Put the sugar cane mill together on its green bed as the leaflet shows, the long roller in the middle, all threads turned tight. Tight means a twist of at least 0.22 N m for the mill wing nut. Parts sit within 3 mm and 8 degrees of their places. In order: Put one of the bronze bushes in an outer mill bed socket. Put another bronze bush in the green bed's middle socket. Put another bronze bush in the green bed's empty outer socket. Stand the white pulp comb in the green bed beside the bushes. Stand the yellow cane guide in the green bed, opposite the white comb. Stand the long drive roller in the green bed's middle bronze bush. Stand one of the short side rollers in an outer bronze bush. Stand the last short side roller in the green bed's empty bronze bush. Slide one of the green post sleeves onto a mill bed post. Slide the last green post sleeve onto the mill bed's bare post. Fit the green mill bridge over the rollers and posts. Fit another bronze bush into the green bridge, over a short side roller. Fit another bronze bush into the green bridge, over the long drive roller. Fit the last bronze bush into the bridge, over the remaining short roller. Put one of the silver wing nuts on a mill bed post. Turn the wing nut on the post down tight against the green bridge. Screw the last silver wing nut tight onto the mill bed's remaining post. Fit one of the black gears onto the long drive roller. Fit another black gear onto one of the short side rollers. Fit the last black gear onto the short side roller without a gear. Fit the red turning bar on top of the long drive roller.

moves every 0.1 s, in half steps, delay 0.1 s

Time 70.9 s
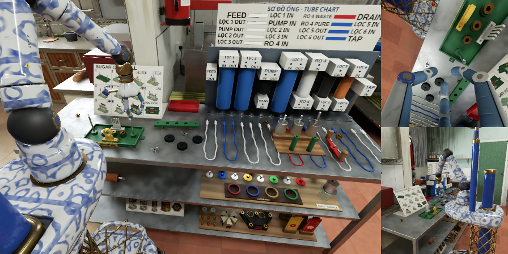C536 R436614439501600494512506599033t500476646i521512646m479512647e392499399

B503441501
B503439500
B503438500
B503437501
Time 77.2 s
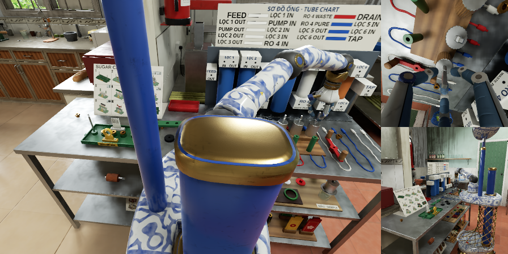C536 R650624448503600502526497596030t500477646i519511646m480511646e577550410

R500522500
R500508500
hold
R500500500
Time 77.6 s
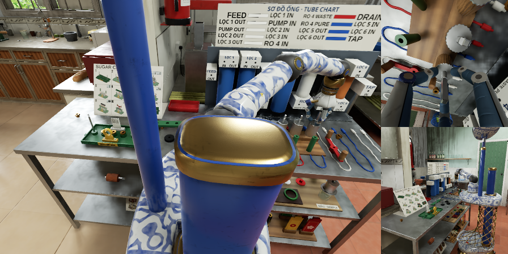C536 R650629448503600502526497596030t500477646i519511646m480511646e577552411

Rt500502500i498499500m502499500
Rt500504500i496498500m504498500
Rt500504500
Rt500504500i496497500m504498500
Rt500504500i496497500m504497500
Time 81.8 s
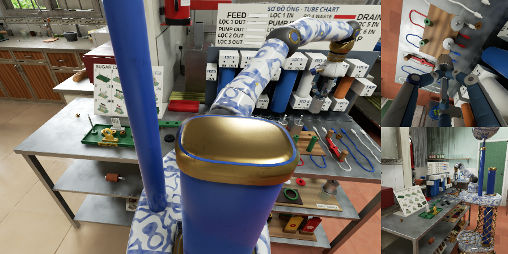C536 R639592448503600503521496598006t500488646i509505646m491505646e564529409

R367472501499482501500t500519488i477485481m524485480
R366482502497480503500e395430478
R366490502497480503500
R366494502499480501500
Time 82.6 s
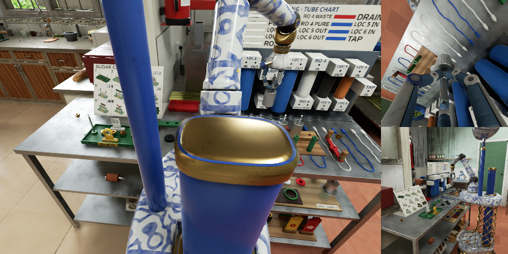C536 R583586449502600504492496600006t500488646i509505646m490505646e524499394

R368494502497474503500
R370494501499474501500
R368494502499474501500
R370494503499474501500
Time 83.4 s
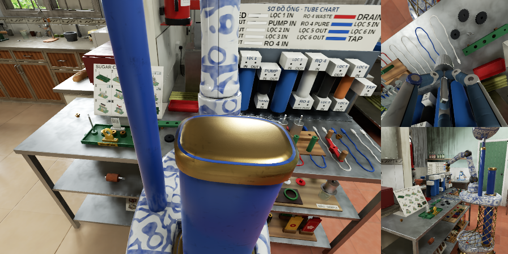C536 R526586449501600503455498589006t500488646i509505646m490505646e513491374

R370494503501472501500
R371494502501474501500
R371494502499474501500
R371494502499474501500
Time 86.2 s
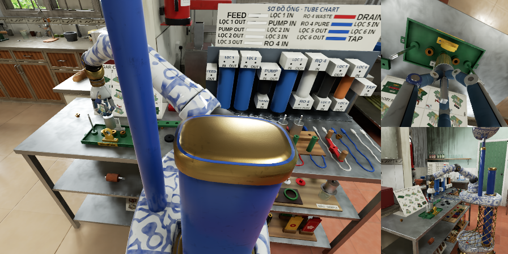C536 R398621450498600503404497526006t500488646i509505646m490505646e457533396

hold
hold
R503492500
R504492501
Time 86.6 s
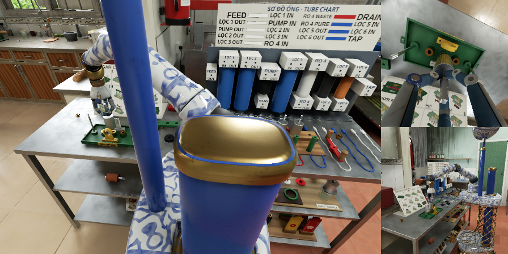C536 R398621450498600503404497526006t500488646i509505646m490505646e457533396

hold
hold
hold
hold
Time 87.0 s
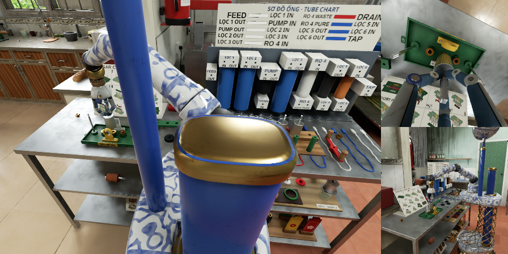C536 R398621451498600503404497526006t500488646i509505646m490505646e457533396

R501492499
hold
hold
R503496497500498500500
R504502496500496500500
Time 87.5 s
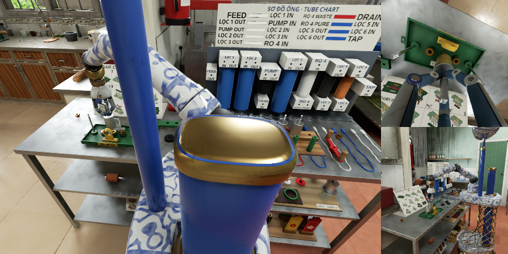C536 R398621450498600503404497526006t500488646i509505646m490505646e457533396

R506506494500494500500
R504506496
R503502497500498500500
R501502499500498500500
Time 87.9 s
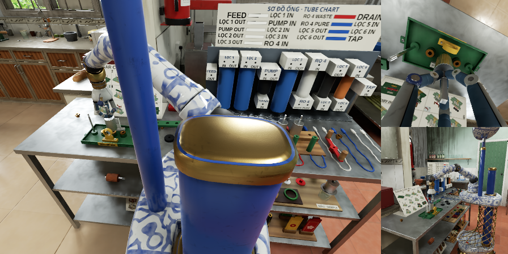C536 R399624450498600503403497523006t500488646i509505646m490505646e457533396

R501504499
R500508500499500499500
R499508501
R499506501500500497500
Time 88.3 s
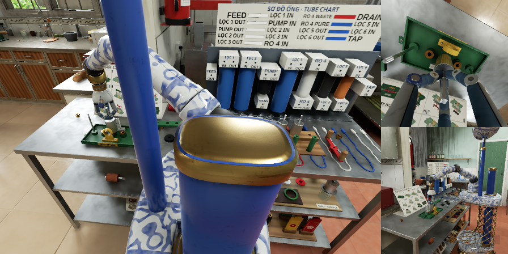C536 R399627450498600502403498522006t500488646i509505646m490505646e456535397

R500500500
hold
hold
hold
hold
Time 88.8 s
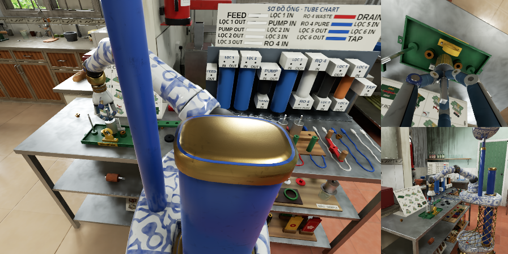C536 R399628450499600502403499522006t500488646i509505646m490505646e456537397

R501498499t500510495i488492493m513492492
Rt500501500i499500500m501500500
R501498499t500499500i501500500m499500500
Rt500498500i501501500m499501500
Rt500498499i502500499m499500499
Rt500498499i502501499m498501499
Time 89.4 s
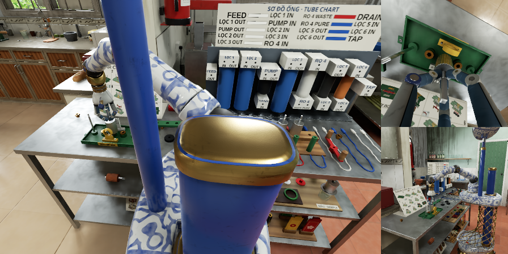C536 R399628450499600502403499522011t500486646i511506647m488506647e456537397

Rt500494500i506503499m494504499
Rt500496501i506504501
Rt500497501i505503501
Rm499501501
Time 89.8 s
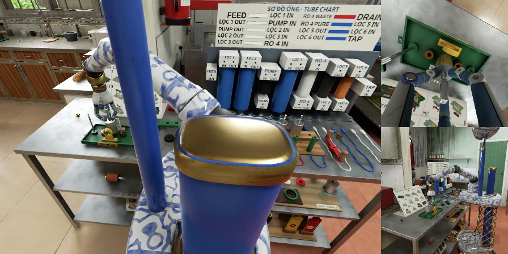C536 R399628450499600502403499522022t500481646i516509646m483509646e456537397

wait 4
R500500500
hold
R500500500
hold
hold
R500496500
R500490500e497498494
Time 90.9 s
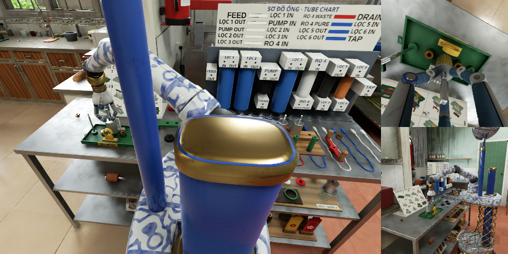C536 R399628450499600502403499522024t500480647i517510647m483510647e455537397

R500476500e499494493
R500462500e504486496
R500452500e507482496
R500446500e507482496
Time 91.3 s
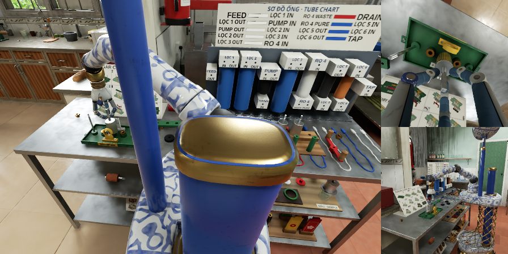C536 R399622450499600502403499522024t500480647i517510647m483510647e456535396

R501444499e507482496
R506444500e510480496
R525450500499504499500e520466491
R551456500497510500500t500497500i502501500m498501500e531448486
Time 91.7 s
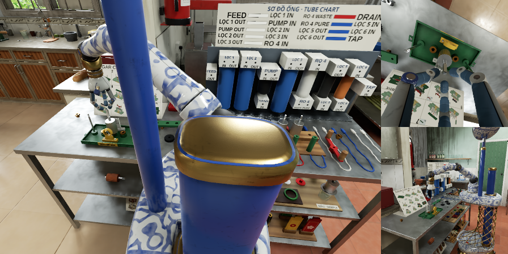C536 R400610450499600502403499523024t500480647i517510647m483510647e458530395

R585470500499514501500i503502500m497502500
R612484501500516500500t500497500
R627492499499520499500
R633496499499522499500
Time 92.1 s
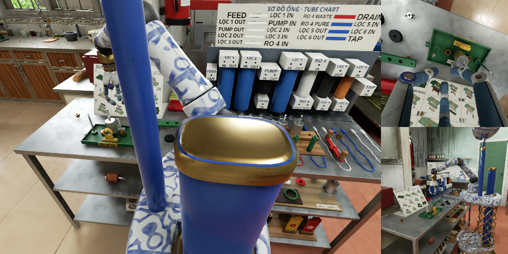C536 R420605450498600502406498533030t500477647i520511647m480511647e468516391

R636498499499524499500
R634500498499526499500
R634500498499528499500
R633500499499530499500e549470481
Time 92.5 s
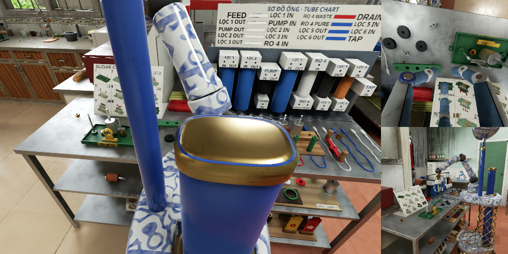C536 R449605450498600502414497550031t500477647i520512647m480512647e482504387

R633500499499530499500
R633498499497532497500
R633498499497534497500
R630500499499534499500
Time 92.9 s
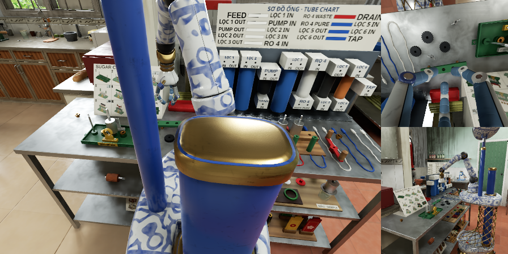C536 R478605450499600501428498569031t500477647i520512647m480512647e494498384

R630500499499532499500
R632500498499534499500
R632500498499534499500
R630500499499534499500e523500511
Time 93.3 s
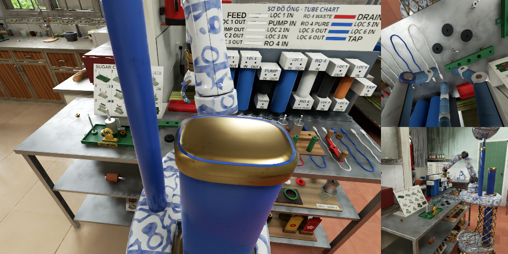C536 R506605450498600501448498585031t500477647i520512647m480512647e504495383

R630500499499534499500
R629500498500534497500
R630500499500534497500
R630500499499534499500
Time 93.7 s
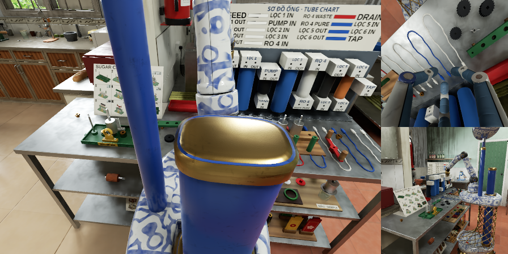C536 R534605450499600501472499596031t500477647i520512647m480512647e510495387

R630500499499534499500
R630500497500532497500
R630500497500532497500e538528546
R630500499500530497500e543534551
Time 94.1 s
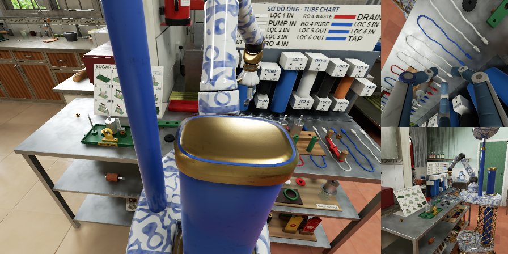C536 R563605450499600500496500600031t500477647i520512647m480512647e518499395

R630500499500530497500e554538548
R632500498501528499500e564542544
R633500497501528499500e571548542
R632502498501526499500
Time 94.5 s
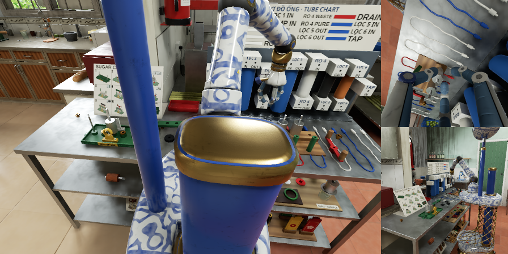C536 R592605450499600500519500598031t500477647i520512647m480512647e529508406

R630506499501524499500
R630512499501522499500
R617524498500518497500
R599536500500514497500
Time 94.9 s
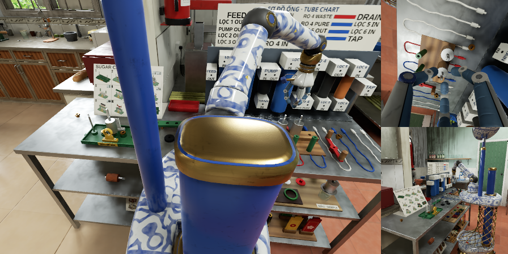C536 R620607450499600499536501593031t500477647i520512647m480512647e549521413

R562544503501510499500
R531544503503508497500
R510530501
R501514501501500499500
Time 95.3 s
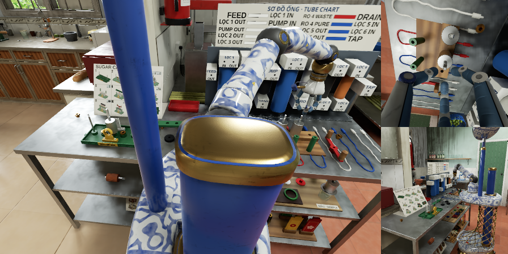C536 R632616450500600499543501590031t500477647i520512647m480512647e562534414

R499506501
hold
hold
hold
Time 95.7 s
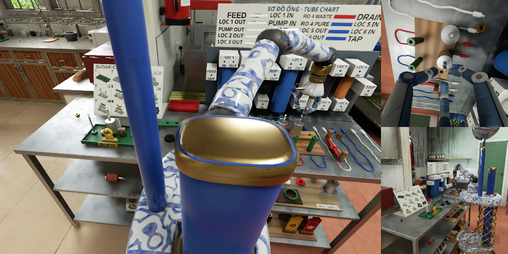C536 R632617450500600500542500591031t500477647i520512647m480512647e562535415

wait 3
R500502500
R499510499
R497526500
R494540500503502500500e496512510
R497546500
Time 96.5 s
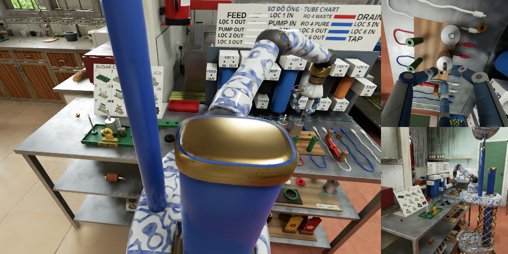C536 R632620450500600500542500591031t500477647i520512647m480512647e562535415

R499542499
R501528499
R500514500
R500504500
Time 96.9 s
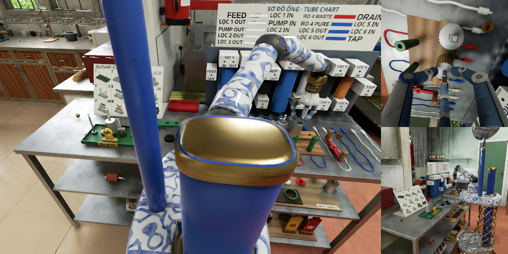C536 R632629450500600501543499590031t500477647i520512647m480512647e562539417

hold
Rt500503500i497498500m503498500
Rt500505500i495497500m505497500
Rt500505500
Rt500505500i495497500m505497500
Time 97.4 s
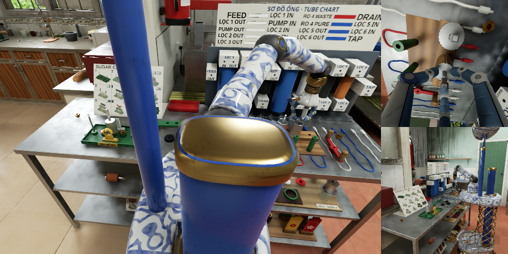C536 R632629450500600501543499590026t500480647i518510647m482510647e562539417

Rt500505500i495497500m505497500
Rt500505500i495497500m505497500
Rt500505500i495497500m505497500
Rt500505500i495497500m505497500
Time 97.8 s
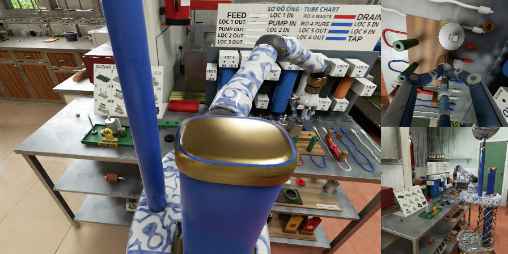C536 R632629450500600501543499590013t500486647i512507647m488507647e562539417

Rt500500499i499499500m505497500
Rt500505497i493496496m507496496
Rt500513492i483490488m516490488
Rt500520489i476486482m523487482
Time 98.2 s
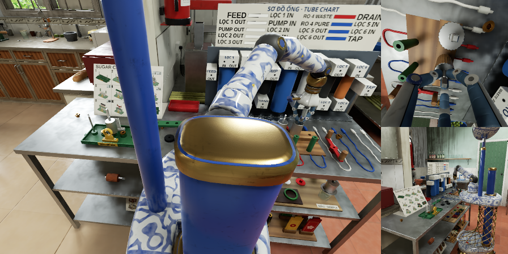C536 R632629450500600501543499590009t500487647i511506648m490506648e562539417

Rt500516492i481489487m518490487
R499494499
R500488500m518489487
R500476500t500516491i480487485m520488485
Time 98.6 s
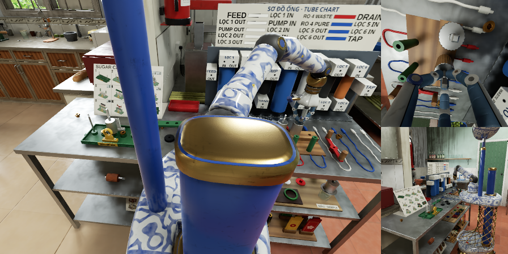C536 R632629450500600501543499590006t500488646i510506647m491505647e562539417

R500464500t500518490i477486483m522487483
R499466499t500520488i475485481m524486481
R499472499i475484480m525485480
hold
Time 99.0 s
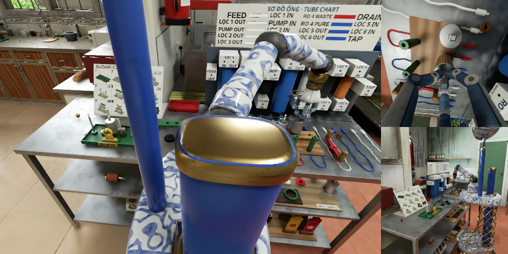C536 R632624450500600501543499590006t500489646i509506647m491505647e562537416

R500488500
hold
hold
R499490499
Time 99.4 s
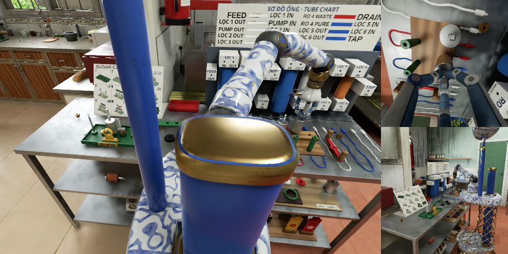C536 R632623450500600501543499590006t500489646i510506647m491505646e562536416

R499484499
R500466500
R500448500
R499424499
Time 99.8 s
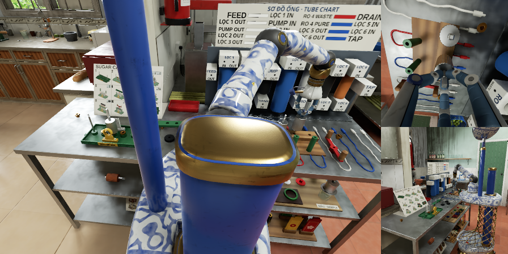C536 R632619450500600501543499590006t500489646i510506647m491505646e561535415

R493402499
R475392500500496500500
R450394499500490500500e452444489
R418412500500486500500e428432488
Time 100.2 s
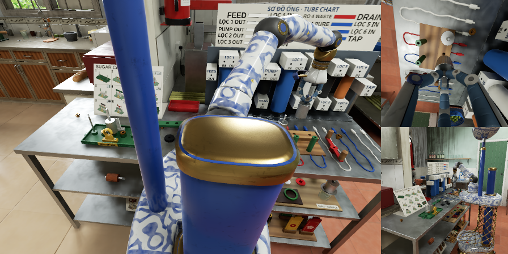C536 R628599450500600501541499591006t500489646i510506647m491505646e558527412

R394432502499484501500
R380452499499480501500
R373470498499478501500
R370482501499478501500
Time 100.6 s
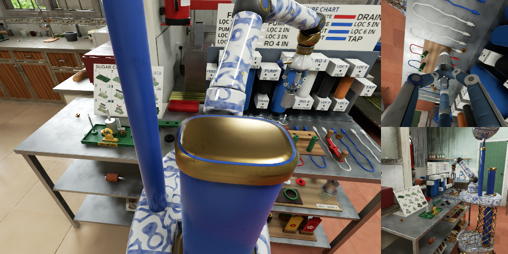C536 R605587450500600502528498596006t500489646i510506647m491505646e540511407

R371490502499476501500
R370492501499474501500
R370494501499474501500e442466451
R373494501497474503500e452472452
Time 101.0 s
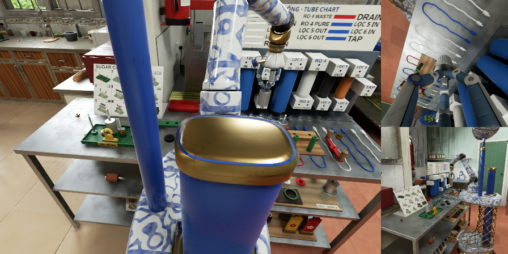C536 R577586450500600502511498599006t500489646i510506647m491505646e524500395

R374494502497472503500
R376494501499470501500
R373494501499470501500
R374494502499470501500
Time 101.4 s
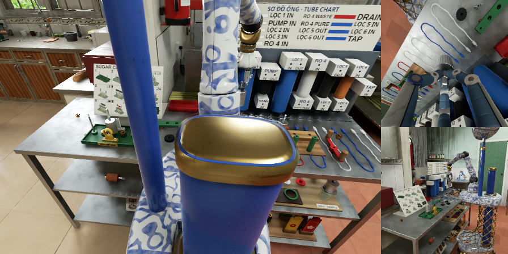C536 R550586450500600501489499599006t500489646i510506647m491505646e516494384

R376494501499470501500
R377494499500470503500
R377494499500470503500
R377492502500470503500
